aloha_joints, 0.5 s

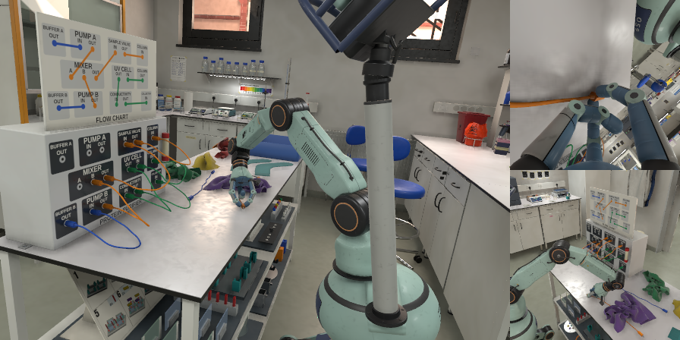R joints 37 36 80 22 96 -163, 367 -192 9, -33 60 -73, -34 64 69, 19, tips 0 28 102, 12 3 142, -12 3 142. Torso joints 145. Base. Camera 10 928 455, 27 -93 -25, -95 -29 8
[0.637, 0.636, 1.404, 0.392, 1.667, -2.843, 0.14, 0.000, 0.028, 0.102, 0.012, 0.003, 0.142, -0.012, 0.003, 0.142, 0.145, 0.000, 0.000, 0.000]

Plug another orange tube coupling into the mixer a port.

[0.613, 0.511, 1.610, 0.482, 1.557, -2.766, 0.03, 0.000, 0.028, 0.102, -0.008, -0.004, 0.130, 0.007, -0.004, 0.130, 0.145, 0.000, 0.000, 0.000]
